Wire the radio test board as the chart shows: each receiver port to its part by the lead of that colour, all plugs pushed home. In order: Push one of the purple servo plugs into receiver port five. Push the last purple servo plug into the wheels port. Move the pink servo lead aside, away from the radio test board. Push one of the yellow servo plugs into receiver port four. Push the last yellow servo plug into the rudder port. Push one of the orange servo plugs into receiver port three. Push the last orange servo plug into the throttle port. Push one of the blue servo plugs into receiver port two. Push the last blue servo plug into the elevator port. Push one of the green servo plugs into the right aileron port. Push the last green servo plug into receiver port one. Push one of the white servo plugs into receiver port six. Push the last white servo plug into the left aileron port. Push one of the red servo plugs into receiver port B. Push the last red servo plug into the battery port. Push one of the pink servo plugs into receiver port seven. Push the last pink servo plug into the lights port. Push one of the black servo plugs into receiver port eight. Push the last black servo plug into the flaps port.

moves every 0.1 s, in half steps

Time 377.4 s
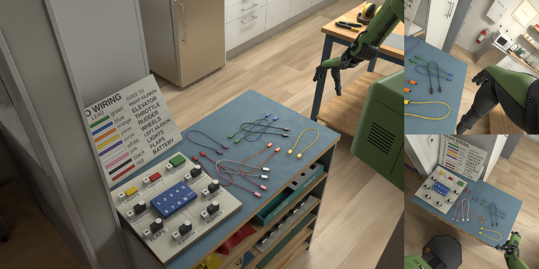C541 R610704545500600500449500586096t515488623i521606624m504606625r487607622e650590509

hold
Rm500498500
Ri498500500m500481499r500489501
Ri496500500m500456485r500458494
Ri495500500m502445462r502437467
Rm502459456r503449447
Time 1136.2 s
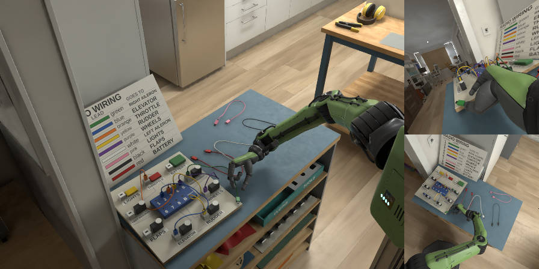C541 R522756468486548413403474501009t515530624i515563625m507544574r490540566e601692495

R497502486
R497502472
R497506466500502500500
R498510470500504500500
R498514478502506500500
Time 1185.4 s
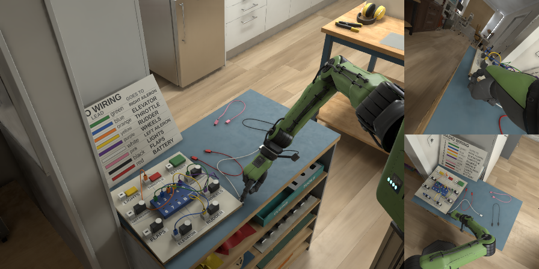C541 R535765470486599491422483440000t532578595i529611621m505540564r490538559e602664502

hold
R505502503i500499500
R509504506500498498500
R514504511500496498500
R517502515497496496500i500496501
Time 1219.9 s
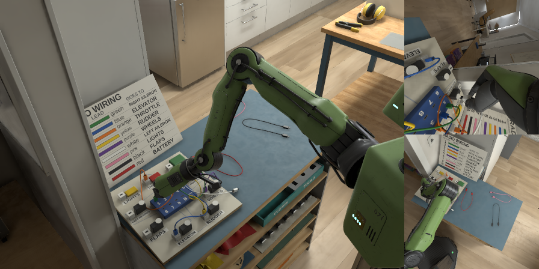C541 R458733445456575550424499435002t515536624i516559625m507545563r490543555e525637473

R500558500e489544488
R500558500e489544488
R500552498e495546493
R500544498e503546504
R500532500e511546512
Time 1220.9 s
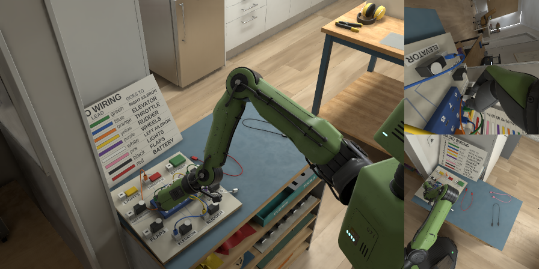C541 R458747445456575550424499435002t515536624i516559625m507545563r490543555e525652473

hold
hold
R498502500
R498504502
hold
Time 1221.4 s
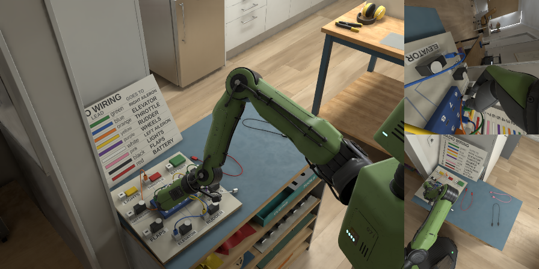C541 R458748445457575550424499435002t515536624i516559625m507545563r490543555e525652473

R500504502500500500500
R500504502
R498504502502500498500
R498504500
R498504500
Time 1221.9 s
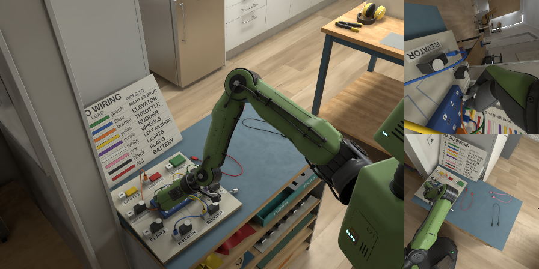C541 R457749446457575550424500435002t515536624i516559625m507545563r490543555e524652472

hold
R498502502
R498502500
R498504500
R498504500500500498500
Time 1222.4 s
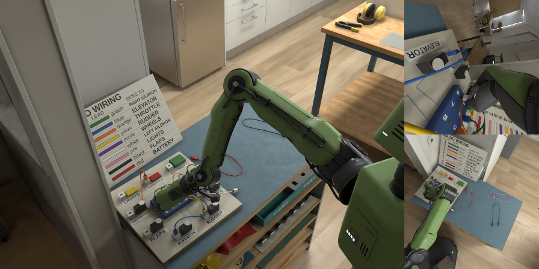C541 R457750446458575551424501435002t515536624i516559625m507545563r490543555e523652471

R498504500
R500504500
hold
Ri502489496
Rt502512497i502487496
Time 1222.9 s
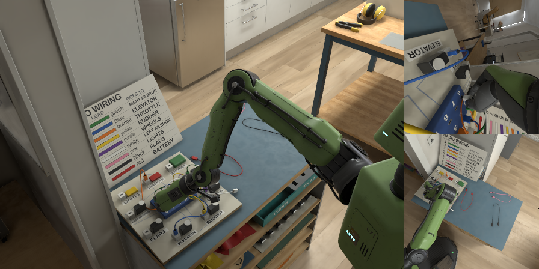C541 R457750446459576550424501435001t515536624i516559625m507545563r490543555e523652471

Rt502514496i502486495
Rt503517494i503484494
Rt503518493i503481493
R502502498t503519493i503481492
R502504498
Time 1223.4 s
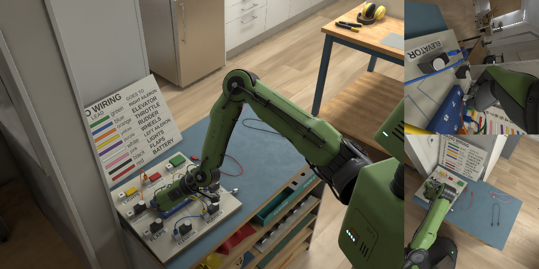C541 R457750446459576550424501435000t515536624i516559625m507545563r490543555e523652471

R504504497
R504504499500500500500
hold
R502504500
hold
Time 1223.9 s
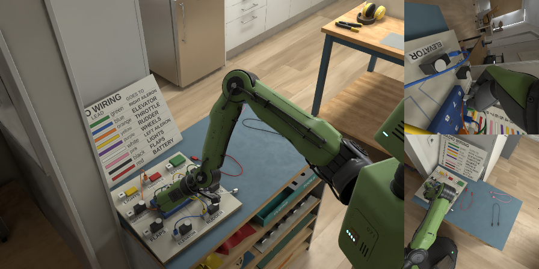C541 R457750446459576551424502436000t514537624i516559625m507545563r490543555e522652470

hold
hold
R502506502500500498500t505526488i505473487r500500501
R503510504t506529487i506471486
R505512503i506470485
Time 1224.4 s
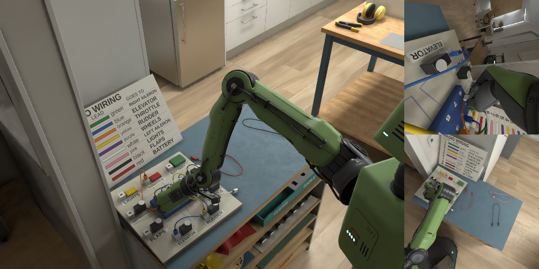C541 R458751446459576551423502436000t514537624i516559625m507545563r490543556e522652470

R505512503502500498500
R505514503
R505514503499502496500
R505516503499502496500
R507516503
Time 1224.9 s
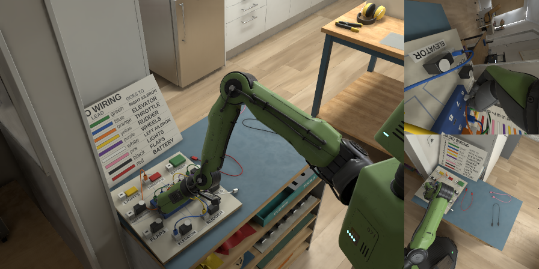C541 R458752446460576552423503436000t514537624i516559625m507545563r490543556e521652468

Rt505529486
R505514503
hold
hold
R498502500500500500500
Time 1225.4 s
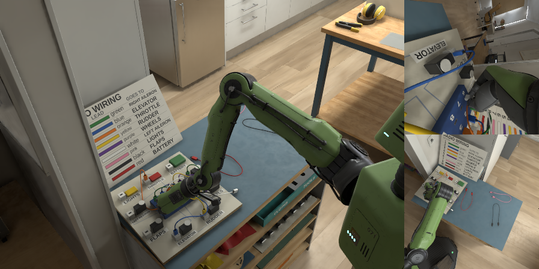C541 R458753446461576552423503437000t512538623i516560626m507545563r490543556e520652468

hold
hold
R500504502
hold
R500500500500500500500
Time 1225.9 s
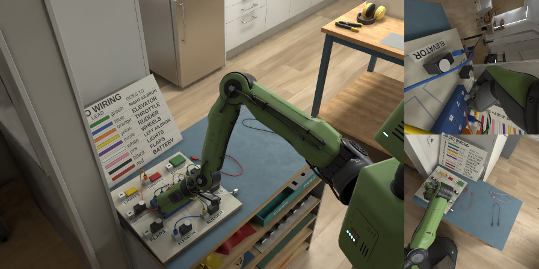C541 R458752446460576552423503437000t513538624i516559625m507545563r490543556e520652468

hold
hold
hold
R500500500
hold
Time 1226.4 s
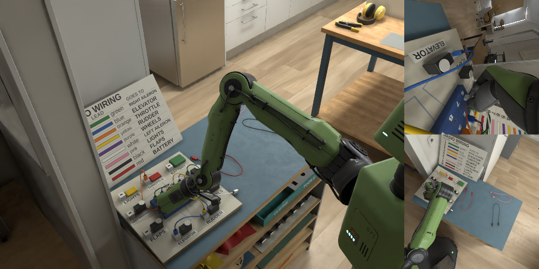C541 R458752446460576552423503437000t513538624i516559625m507545563r490543556e520652468

hold
hold
hold
Rt504523490i504475489m500499502r500499501
Rt503508497i502489496m500498504r500498505
Rt502495500i499501499m500497507r500496507
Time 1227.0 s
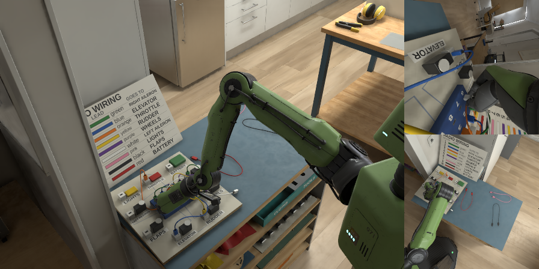C541 R458752446460576552423503437000t514536624i517559626m507543566r490542559e521652468

Rt501493501i498504500m500500509r500498507
Rt501493501i498505500r500499506
hold
Rt500499500i499501500
Ri500499500
R502498500
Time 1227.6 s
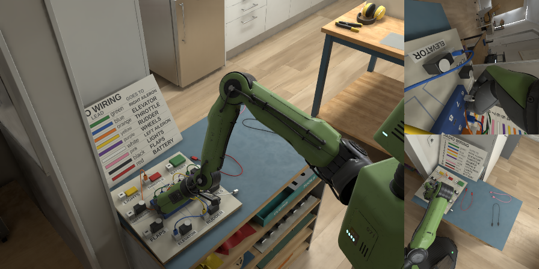C541 R458752446460576552423503437009t515530624i515564626m507544574r490540566e520652468

R506494501500498500500
R509480496499498504500
R510462490498496511500
R515448483501498514500
R518444478501498518500
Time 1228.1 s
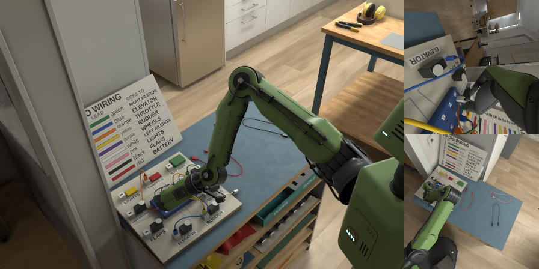C541 R460746444454573551424498435009t515530624i515563626m507544574r490540566e527653475

R513458483
R505480493501500506500
hold
hold
R505478495502500508500
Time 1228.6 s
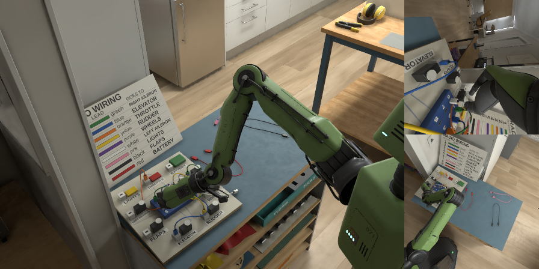C541 R461740442450570551424494435009t515530624i515563625m507544574r490540566e531654479

R509454492503500514500
R510450490503500516500
R508458488502500512500
R504470489502500508500
R500476492501500506500
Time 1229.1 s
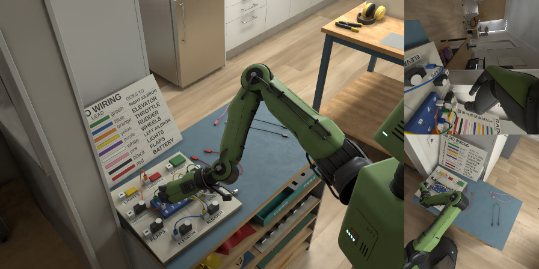C541 R463729439443563553425487435009t515530624i515563625m507544574r490540566e537658484

R501480496501502506500
R504480497503504506500
R506482497501502506500
R503482493499498506500
R504480497501502506500
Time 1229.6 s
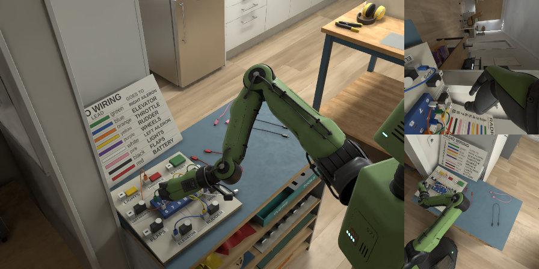C541 R463724438441560553425484435009t515530624i515563625m507544574r490540566e538659485

R504480497505506505500
R501488496505506503500
R499496494
hold
hold
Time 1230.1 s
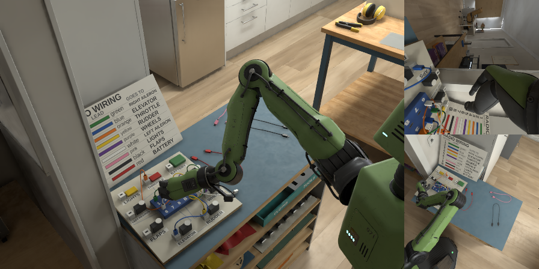C541 R464722438441558557424484437009t515530624i515563625m507544574r490540566e534652481

hold
hold
B496500499
B484500495
B468500490
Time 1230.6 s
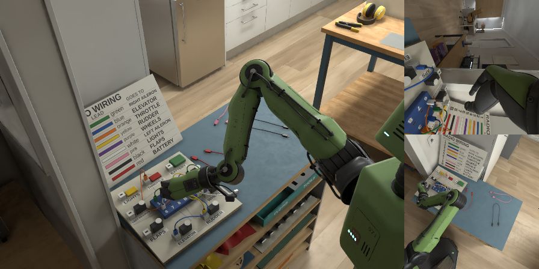C541 R466723439441558557424484437009t515530624i515563625m507544574r490540566e536652481

B454501483
B445501479
R507496503 B443502479
R500498498 B448501482
B459501486
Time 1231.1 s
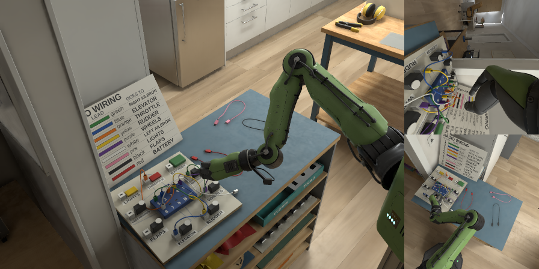C541 R495722456444557560420483442009t515530624i515563625m507544574r490540566e567653494

B474501492
hold
hold
hold
hold
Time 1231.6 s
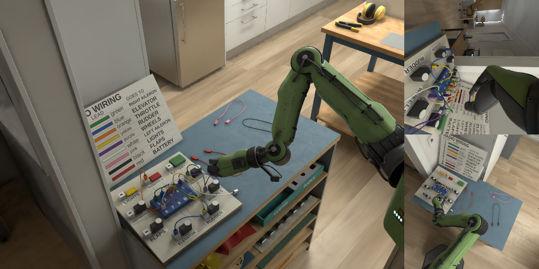C541 R501722459445558561419484443009t515530624i515563625m507544574r490540566e575652497

hold
R504498501
hold
hold
hold
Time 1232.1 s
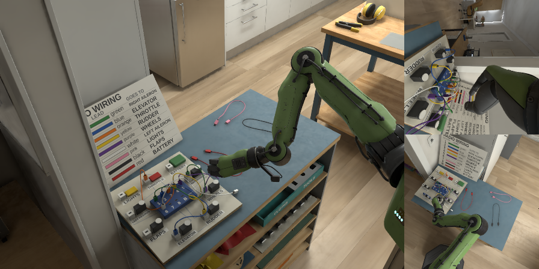C541 R501722459445558561420484443009t515530624i515563625m507544574r490540566e575652497

hold
B500500500
Rt500497501i500504501
Rt500486502i499517502
Rt500471501i499529501
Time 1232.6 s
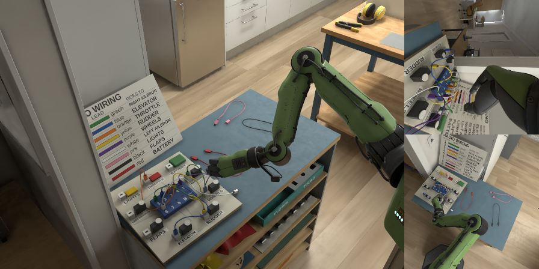C541 R501722459445558561420484443022t515522626i515574627m507544574r490540566e575652497

Rt501466499i500534498
Rt500471497i501526496
hold
hold
hold
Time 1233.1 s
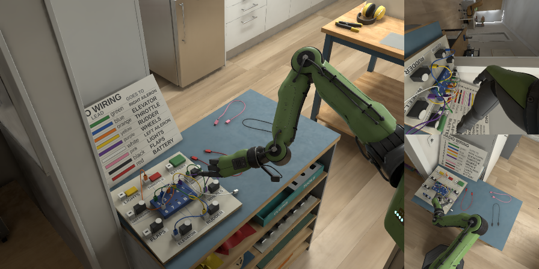C541 R501722459445557561420484443071t515488623i515604624m507544574r490540566e575652497

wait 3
R500498500
R500486500e500486500
R500468500e500468500
R500452500e502456502
R502444498e507458507
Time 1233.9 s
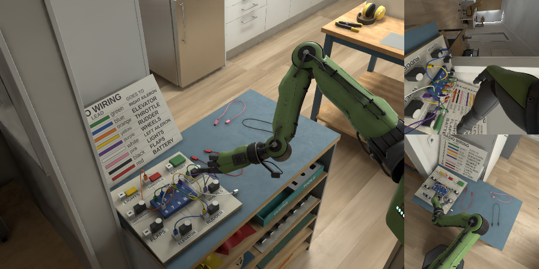C541 R501717459445558561420484443071t515488623i515604624m507544574r490540566e575647497

R502440498e507460507
R500444500e505458505
R500454500e498452498
R500470500e490452492
Re492472491
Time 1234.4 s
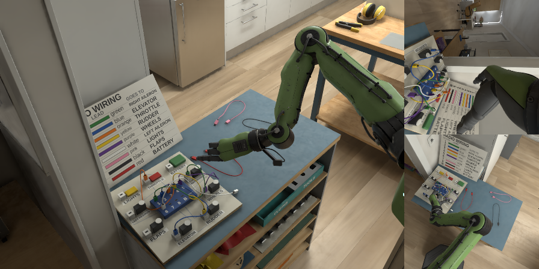C541 R502704459445557561420484443071t515488623i515604624m507544574r490540566e576635497

hold
hold
hold
hold
hold
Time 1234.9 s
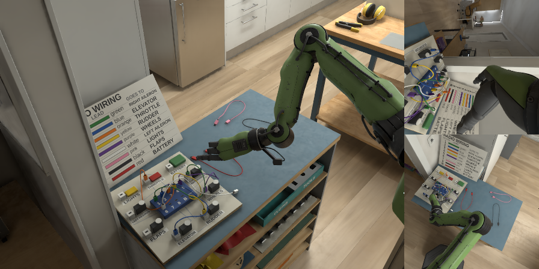C541 R502704459445558561420484443071t515488623i515604624m507544574r490540566e575634497

hold
hold
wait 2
R514514511496508499500t500509501i500496501
R529530523491516498500t500515501i500488501
R536536528484522499500t500515498i500488501
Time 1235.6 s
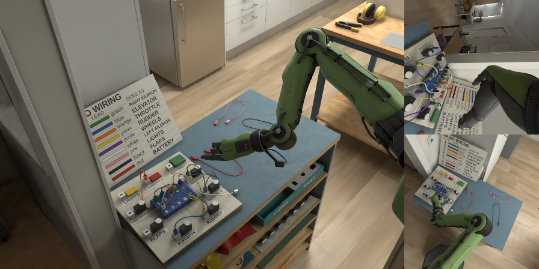C541 R505708462450561562416482449055t515499624i515594627m507544574r490540566e577639499

R532530526478524502500t500512493i500492499
R529526523476526503500t501513485i500492490
R526524519476526505500t501510485i500490484
R524522520476528505500t501511489i501490483
R522522520476528505500t501511495i501491490e542580516
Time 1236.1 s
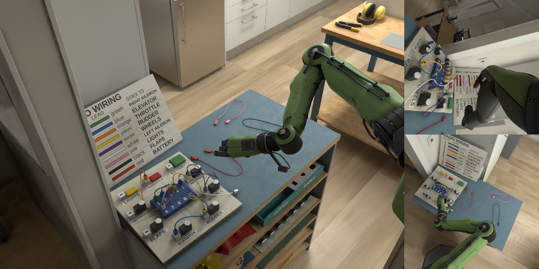C541 R512714467461571558408472473030t516516608i516579611m507544574r490540566e586655505

R520524519478528504500t501511499i501490497e549596513
R520524517478528504500t501511500i501488500
R519524515478528504500t501506500i501490500
R517522513478528504500i501495500
R515524513478528504500t500498500
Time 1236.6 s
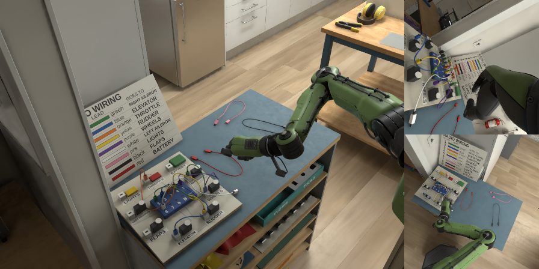C541 R518722471473582551406465505010t518530607i518565608m507544574r490540566e596676506

R515526513478528504500t499497499i501494498m500500499r500500498
R512528512478528504500t500499500i500499500m500500501r500500499
R512530510478530502500t500503499i500497499m500499500
R509530506478530502500t501509497i501494497m500500498r500501498
R507530507478530502500t500501500i500499500m499500500r500500501
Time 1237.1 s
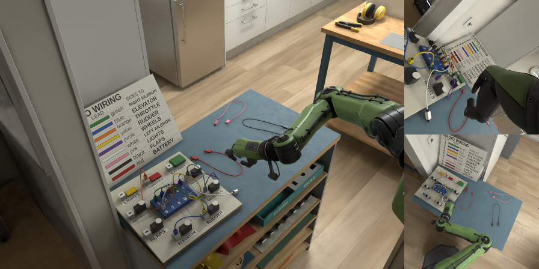C541 R521730473482590539413467536003t518533605i519558605m507544573r490540564e602692502

R505532505480528502500t500499501i499503502r500500501
R503534506480528502500m500500502
R501534504480530502500
R500534500478530502500i500501500
R500536498480530502500
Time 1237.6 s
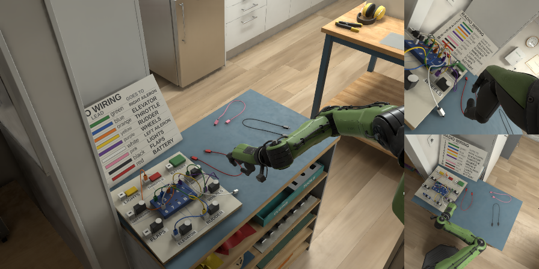C541 R522739473489596526427475563008t518530606i518563608m506544574r490540566e603706494

R498538498480530500500
R496542499482530500500
R495546497481528498500
R495548497485522497500
R495544497489512496500
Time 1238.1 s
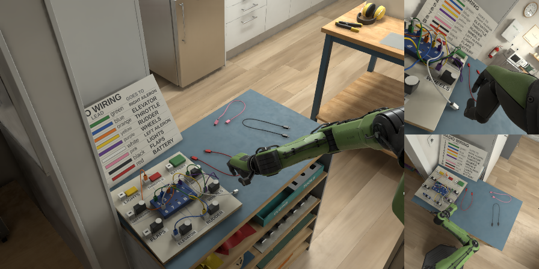C541 R521751472495599512443487581008t518530606i518563608m506544574r490540566e602717484

R498526498
R500508500498502498500
hold
R500500500500500500500
hold
hold
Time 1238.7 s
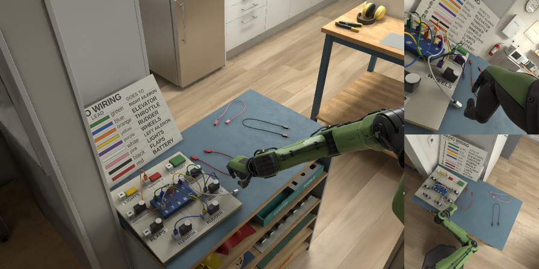C541 R521753472496599511444489582008t518530606i518563608m506544574r490540566e602718482

R499510496494496513500
R497522493487494527500
R496526491482492532500
R496526491477490531500
R496526489475488529500
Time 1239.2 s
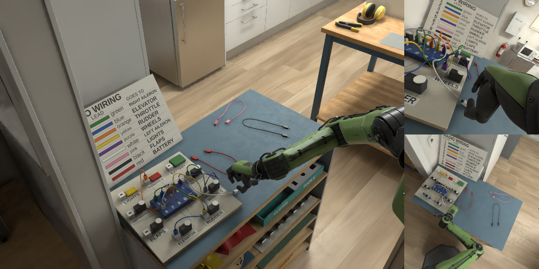C541 R519758470476597499442487580008t518530606i518563608m506544574r490540566e610714489

R496526491474488523500
R497526493480492514500
R499526496487496507500
R499522496494498501500
R502518498498498498500
